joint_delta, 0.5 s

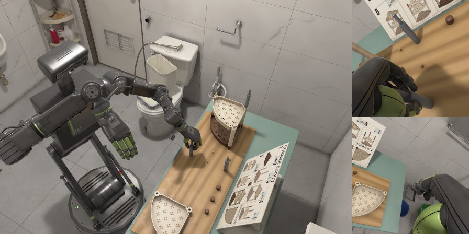R joints 133 20 -85 93 -84 97 -106, 426 -21 492, 0 0 -100, 100 0 0, 96, tips 15 -12 123, 21 106 124, 4 106 125, -13 107 122, -28 104 102. L joints 8 50 -9 123 23 -92 56, 429 364 86, 0 0 -100, -86 -51 0, 16, tips 15 -31 125, 21 -63 125, 4 -62 126, -12 -60 122, -27 -62 109. Torso joints 431. Base. Camera 992 -341 1338, -46 48 -75, 72 70 0

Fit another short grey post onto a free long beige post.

L557513518527548427489484t500496498i499505499m500502498r500505500l500506500 B500500500
